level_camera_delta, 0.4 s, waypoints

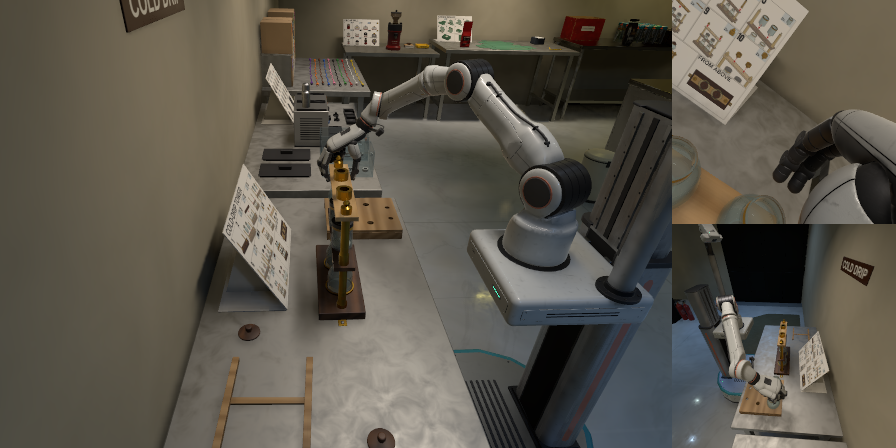R 35 675 1434, 0 100 1, -100 0 -6, 68, tips 21 22 177, 34 111 178, 9 111 178, -14 57 94, -30 55 84. Base. Camera 840, 2 53 85, 100 -3 0

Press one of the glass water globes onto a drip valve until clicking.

R500521500500500501500t500500500i500500500m500500500r500500499l500500500 B500500500
